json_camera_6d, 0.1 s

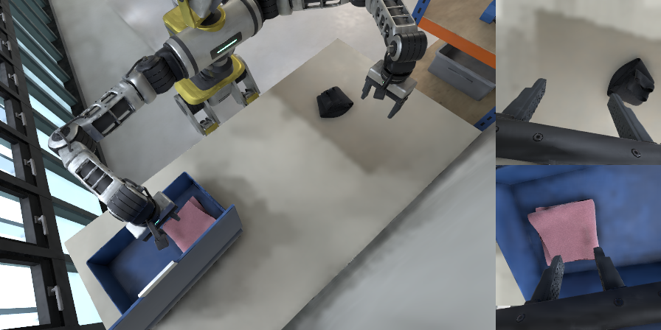R -215 163 762, 15 40 90, -65 73 -22, 42. L 380 -178 816, 10 42 90, -64 -67 38, 85. Base. Camera 883, -11 -42 -90
{"right": {"position": [-0.215, 0.163, 0.762], "rotation": [0.745, 0.553, -0.373, -0.649, 0.729, -0.216], "gripper": 0.042}, "left": {"position": [0.380, -0.178, 0.816], "rotation": [-0.761, 0.617, -0.200, -0.640, -0.667, 0.380], "gripper": 0.085}, "base": [0.000, 0.000, 0.000]}

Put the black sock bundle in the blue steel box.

{"right": {"position": [-0.170, 0.126, 0.780], "rotation": [0.802, 0.471, -0.367, -0.572, 0.782, -0.248], "gripper": 0.043}, "left": {"position": [0.380, -0.178, 0.816], "rotation": [-0.761, 0.617, -0.200, -0.640, -0.667, 0.380], "gripper": 0.085}, "base": [0.000, 0.000, 0.000]}
